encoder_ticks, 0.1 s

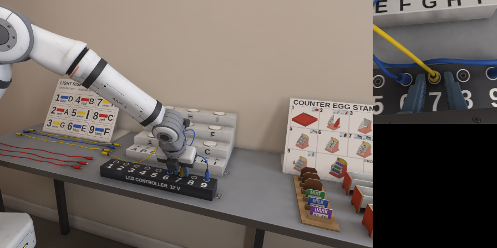R joints -18 26 102 43 39 -83, 599 277 58, 18 51 -84, 94 -34 0, 25. Torso joints 314. Base. Camera 584 -418 427, 4 96 -29, 100 -3 3
1842,2347,3208,2538,2490,1099,25,314,0,0,2048

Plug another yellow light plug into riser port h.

1843,2342,3211,2536,2491,1100,25,314,0,0,2048
